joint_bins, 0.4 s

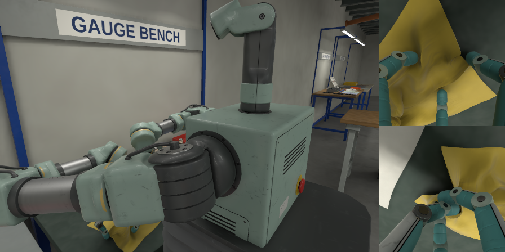R joints 84 15 -93 108 -133 111 149, 420 -22 904, 0 -7 -100, 3 100 -7, 8, tips 0 20 134, 7 -2 138, -9 1 140. L joints 79 37 -92 124 -136 105 143, 387 129 880, 0 -2 -100, 4 100 -2, 76, tips 0 46 146, 40 -23 147, -40 -23 146. Torso joints 374. Base. Camera -167 452 1372, 62 -74 -26, -77 -64 0

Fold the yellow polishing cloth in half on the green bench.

128 128 128 128 128 128 128 0 128 128 128 128 128 128 128 128 128 126 128 127 127 127 127 128 136 128 128 128 128 128 128 128 128 128 128 128 128 128
